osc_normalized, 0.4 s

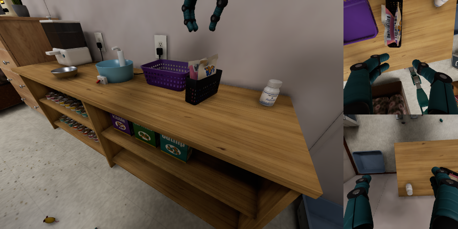R 514 -108 331, 0 0 -100, 0 100 0, 126, tips 0 -75 146, 12 74 147, -12 74 147. L 614 204 277, 6 -4 -100, -27 -96 3, 50, tips 0 34 145, 12 -33 147, -12 -33 146. Camera 168 45 276, 71 42 -56, 51 -86 0

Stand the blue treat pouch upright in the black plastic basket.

done
